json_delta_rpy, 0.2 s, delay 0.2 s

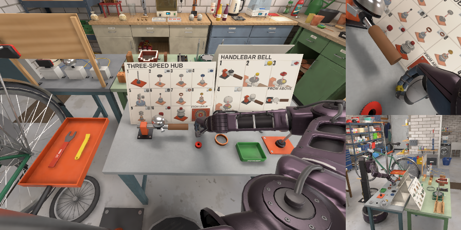R 409 -324 18, 0 0 -100, 98 -18 0, 10, tips 12 26 104, 20 49 105, 5 50 105, -9 36 47, -18 35 43. Base. Head -27 47. Camera 121 -39 552, 61 -31 -73, -45 -89 0

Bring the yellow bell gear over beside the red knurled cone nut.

{"arm": {"position": {"x": 0.6, "y": -0.1, "z": -3.3}, "grip": 0.00}}
